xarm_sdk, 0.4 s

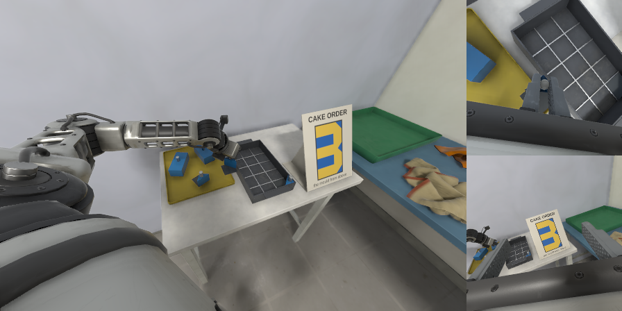R 329 -321 433, 80 60 -7, 60 -80 2, 110. L 483 310 114, 57 5 -82, 9 -100 0, 13. Head 34 42. Camera 109 47 523, 62 42 -67, 56 -83 0
right.set_servo_cartesian([328.8, -320.8, 432.6, 163.9, -85.9, 53.2])
right.set_gripper_position(850)
left.set_servo_cartesian([483.3, 309.6, 114.1, 180.0, -34.7, 4.9])
left.set_gripper_position(101)
head.move(34.0, 42.1)

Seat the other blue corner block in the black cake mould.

right.set_servo_cartesian([329.1, -321.0, 432.4, 164.2, -85.8, 52.9])
left.set_servo_cartesian([574.7, 301.3, 131.9, 180.1, -34.9, 4.3])
left.set_gripper_position(2)
head.move(33.8, 42.1)
